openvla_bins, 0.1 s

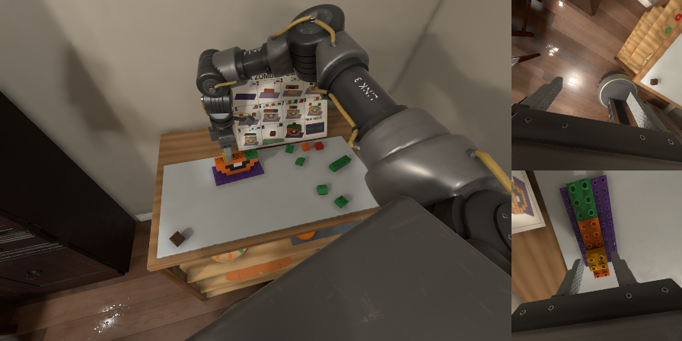R -102 -62 698, 0 64 76, 31 73 -61, 48. L -573 72 250, 0 64 77, 87 -38 32, 110. Base. Head -30 50. Camera 613, 0 -64 -77

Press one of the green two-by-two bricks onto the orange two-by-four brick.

140 118 125 128 132 133 111 128 128 128 128 128 128 255 128 128 128 128 128
